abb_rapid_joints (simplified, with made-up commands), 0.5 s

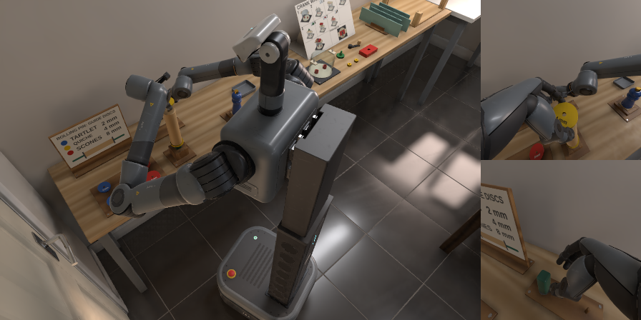R joints 49 47 -60 70 -119 29 -123, 686 -108 905, 10 50 -86, 98 -19 1, 40, tips 17 19 123, 26 75 125, 6 75 124, -13 40 67. L joints 47 36 -40 119 54 -78 58, 521 -51 1121, -22 -36 -90, -92 39 6, 34, tips 17 -10 123, 26 -76 126, 6 -44 65, -13 -42 58. Torso joints 739. Base. Camera -250 593 1974, 35 -51 -78, -84 -54 -2
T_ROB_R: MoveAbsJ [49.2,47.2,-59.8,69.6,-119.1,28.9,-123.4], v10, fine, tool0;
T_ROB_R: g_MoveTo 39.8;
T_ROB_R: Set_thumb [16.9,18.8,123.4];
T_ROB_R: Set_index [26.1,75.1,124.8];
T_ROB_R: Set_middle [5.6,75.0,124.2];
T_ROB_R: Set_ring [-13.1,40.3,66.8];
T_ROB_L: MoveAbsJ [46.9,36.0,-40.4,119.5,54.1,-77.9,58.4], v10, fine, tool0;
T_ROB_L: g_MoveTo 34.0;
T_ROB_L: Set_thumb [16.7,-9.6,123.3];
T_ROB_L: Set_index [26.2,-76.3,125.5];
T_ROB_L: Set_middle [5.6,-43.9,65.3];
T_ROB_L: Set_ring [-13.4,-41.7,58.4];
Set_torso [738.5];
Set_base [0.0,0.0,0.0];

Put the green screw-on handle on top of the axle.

T_ROB_R: MoveAbsJ [49.7,40.0,-61.4,62.8,-123.5,27.3,-121.4], v100, fine, tool0;
T_ROB_R: g_MoveTo 38.9;
T_ROB_R: Set_thumb [17.0,20.0,123.4];
T_ROB_R: Set_index [26.0,73.8,124.9];
T_ROB_R: Set_middle [5.6,74.1,124.2];
T_ROB_R: Set_ring [-13.1,40.7,66.8];
T_ROB_L: MoveAbsJ [45.3,35.5,-42.1,118.7,52.0,-75.9,57.8], v50, fine, tool0;
T_ROB_L: g_MoveTo 18.9;
T_ROB_L: Set_thumb [17.6,-16.6,122.8];
T_ROB_L: Set_index [26.2,-69.6,124.8];
T_ROB_L: Set_middle [5.6,-43.9,65.2];
T_ROB_L: Set_ring [-13.3,-41.2,58.8];
